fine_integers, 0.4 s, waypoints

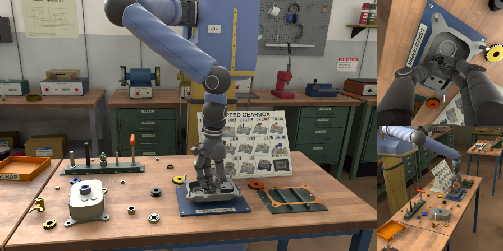R 802 -134 63, -1 0 -100, -87 -48 1, 9, tips 0 -16 177, 15 18 179, -15 13 178. Base. Camera 1659 -272 552, -95 6 -31, 6 100 2
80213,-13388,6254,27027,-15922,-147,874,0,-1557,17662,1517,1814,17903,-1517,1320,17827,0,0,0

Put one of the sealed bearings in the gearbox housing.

80175,-12775,5890,27020,-15926,-163,0,0,1252,16174,1517,-741,16797,-1517,-747,16831,17,-6,-2
